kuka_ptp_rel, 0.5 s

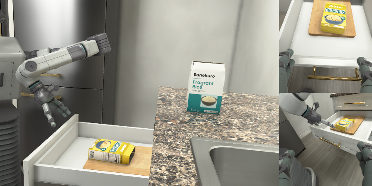R joints 41 39 -7 124 -77 80 -125, 488 -88 252, 1 92 -40, 99 -7 -15, 126, tips 0 -75 146, 12 74 147, -12 74 147. L joints -36 134 65 137 -107 100 42, 492 232 156, 45 44 -78, 71 -71 1, 126, tips 0 75 145, 12 -74 147, -12 -74 146. Torso joints 53. Camera 1521 -203 546, -74 63 -23, 64 77 7

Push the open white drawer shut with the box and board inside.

R: PTP_REL {A1 -0.23, A2 -0.01, A3 -0.01, A4 -0.05, A5 -0.06, A6 -0.03, A7 -0.17}
L: PTP_REL {A1 -7.54, A2 9.49, A3 -3.58, A4 0.15, A5 -5.18, A6 0.11, A7 12.03}
SET_torso({t1 0.9})
